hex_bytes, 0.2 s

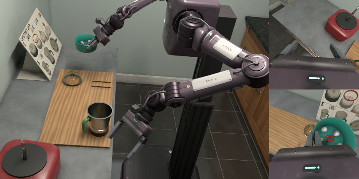R -163 925 1595, -69 69 -23, -43 -14 89, 7. L 38 883 831, -55 71 -44, -62 0 79, 110. Base. Camera 1148, 6 60 80, 99 -10 0

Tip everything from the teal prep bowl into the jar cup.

80F59479291D8326F0FFF800800800800800800000800800800
